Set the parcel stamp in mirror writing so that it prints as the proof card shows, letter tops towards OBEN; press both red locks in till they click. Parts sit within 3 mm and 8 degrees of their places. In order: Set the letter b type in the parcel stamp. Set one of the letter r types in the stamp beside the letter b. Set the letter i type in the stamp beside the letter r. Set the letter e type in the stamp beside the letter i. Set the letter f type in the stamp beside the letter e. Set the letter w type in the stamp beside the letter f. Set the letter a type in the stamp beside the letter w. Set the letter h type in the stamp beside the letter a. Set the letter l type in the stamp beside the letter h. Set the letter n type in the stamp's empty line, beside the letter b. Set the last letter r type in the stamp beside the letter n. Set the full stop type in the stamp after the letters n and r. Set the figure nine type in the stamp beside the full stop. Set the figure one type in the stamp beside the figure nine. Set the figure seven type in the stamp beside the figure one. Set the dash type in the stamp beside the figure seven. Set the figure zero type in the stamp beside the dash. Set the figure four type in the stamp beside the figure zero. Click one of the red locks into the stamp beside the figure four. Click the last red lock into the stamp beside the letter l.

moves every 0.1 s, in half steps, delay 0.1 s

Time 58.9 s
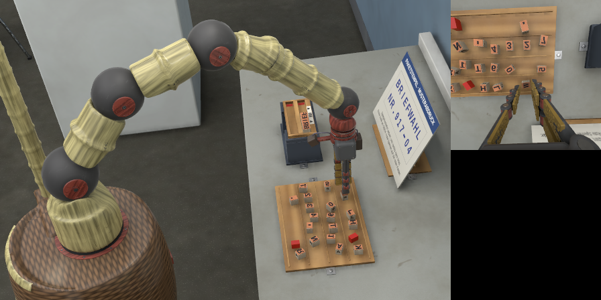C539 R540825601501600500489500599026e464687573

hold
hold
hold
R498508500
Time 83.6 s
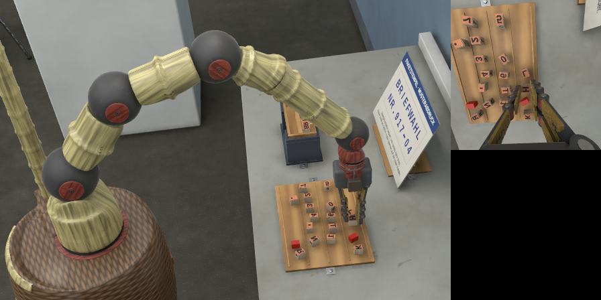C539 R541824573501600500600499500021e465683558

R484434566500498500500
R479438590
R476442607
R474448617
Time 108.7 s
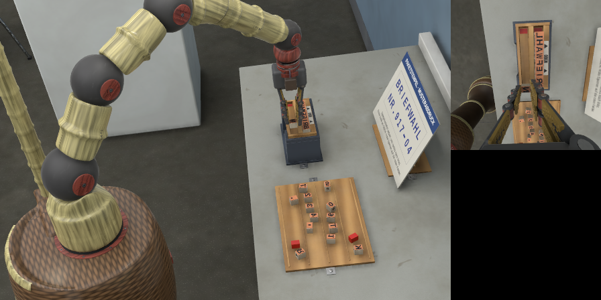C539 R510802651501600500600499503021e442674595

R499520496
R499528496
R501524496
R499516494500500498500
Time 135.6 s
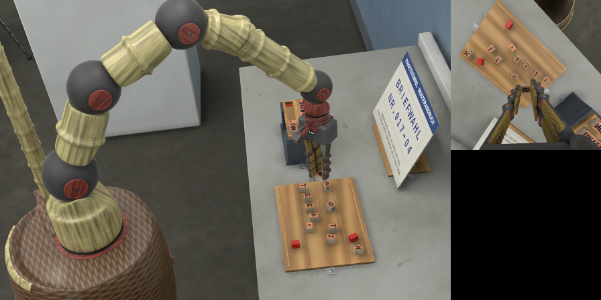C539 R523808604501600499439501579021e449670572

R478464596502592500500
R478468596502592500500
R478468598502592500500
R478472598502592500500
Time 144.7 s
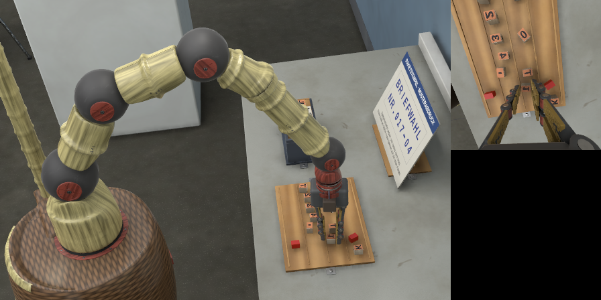C539 R526831561500600500599500489026e461679552

R498496500500500500489
hold
hold
hold
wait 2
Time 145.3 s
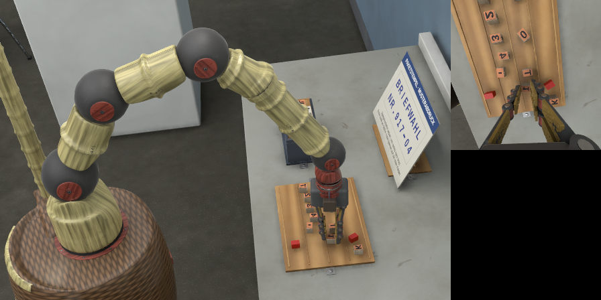C539 R526831561500600500599500489022e461679551

R498496500500500498491
hold
R498490500
R498478500
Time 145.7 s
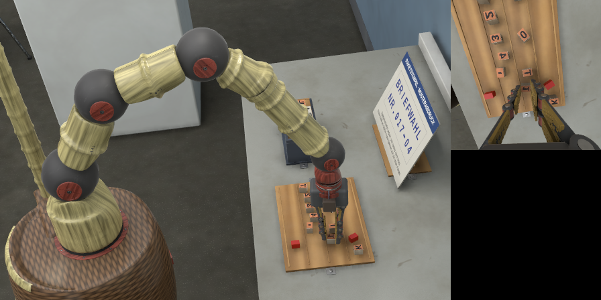C539 R526831561501600501599499489021e461679551

R497462504
R496450511
R494442529500490502500
R489440553500470502500
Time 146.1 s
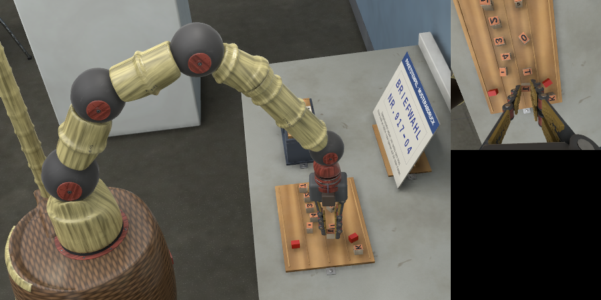C539 R526824562501600501599499489021e457673552

R488442577500446500500
R485448595500426500500
R482454605500414502500
R482460607500408502500
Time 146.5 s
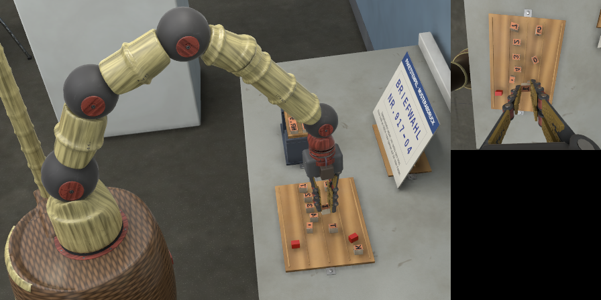C539 R523813578501600500595499530021e451668561

R482462609502408500500
R482466607502408500500
R482468609502408500500
R482472609502408502500
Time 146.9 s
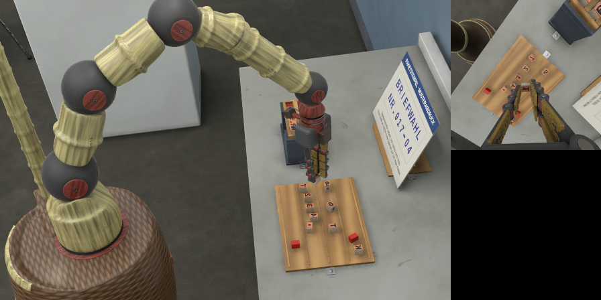C539 R519806600501600499557500582021e447667571

R484474609502408502500
R484476609502408500500
R484478609502408500500
R482480609502408500500
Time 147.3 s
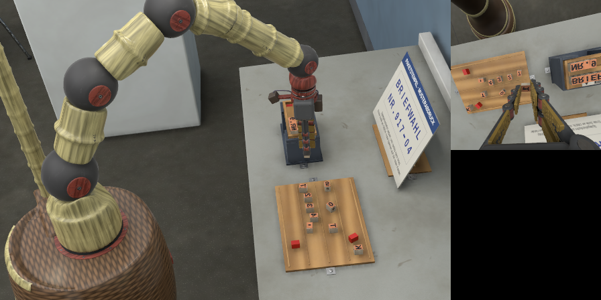C539 R516801623500600499496501600021e444668582

R482484609502408500500
R481486610502410500500
R484488607502410500500
R484494597502408500500
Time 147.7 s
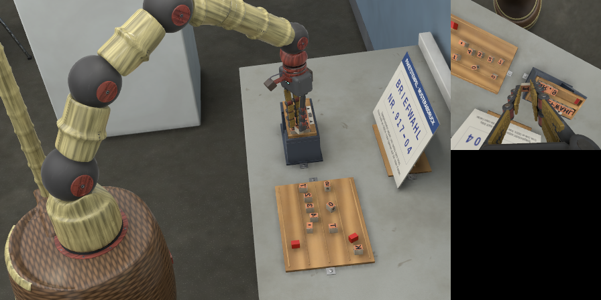C539 R512799646500600499437501577021e442673593

R487498583502408498500
R488504569502408498500
R489506551502416498500
R493510535502432500500
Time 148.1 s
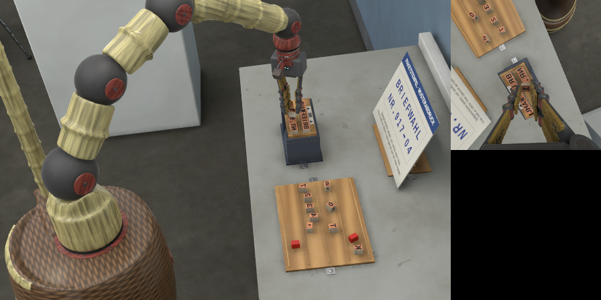C539 R510799663501600499403501524021e442679601

R496510520502454500500
R498508508
R498504502
hold
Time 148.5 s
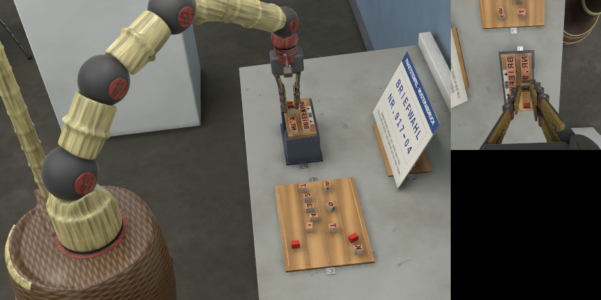C539 R509802667501600500400501497021e442681603

hold
hold
hold
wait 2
R499496494
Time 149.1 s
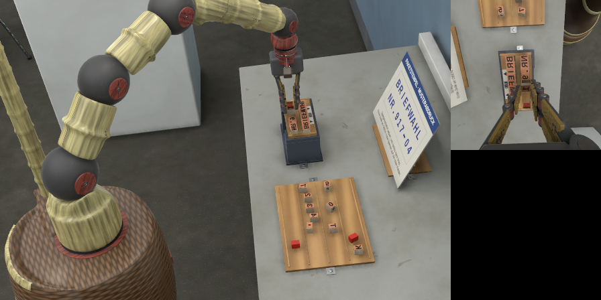C539 R509802668501600500400501497021e442681603

hold
hold
hold
R499508496
R499520494
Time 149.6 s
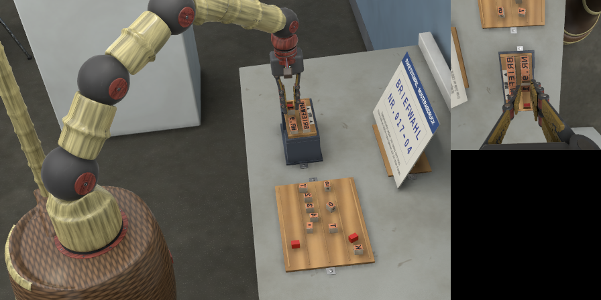C539 R509802667501600500400501497021e442681603

R499528494
R500522498
R498516498
R499508496
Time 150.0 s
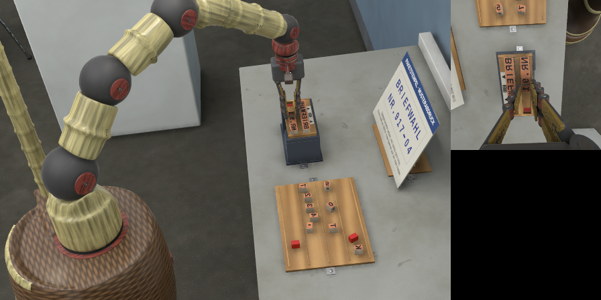C539 R509808667501600500400501497021e444684604

R499504494
hold
hold
hold
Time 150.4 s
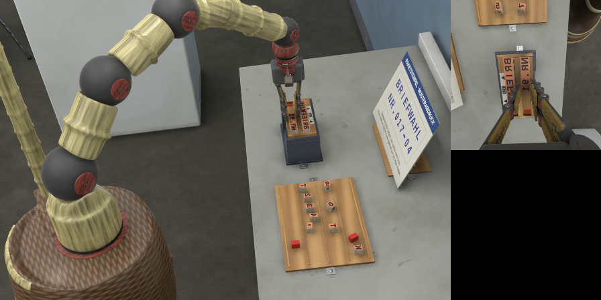C539 R509809667501600500400501497021e444684604

R499498496500500500510
R499498496500500500505
hold
hold
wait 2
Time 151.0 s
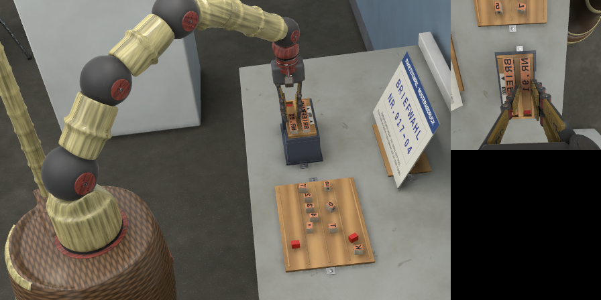C539 R509809666501600500400501497028e444684604

R498488498
R498474498
R499460485
R501454465500502500500
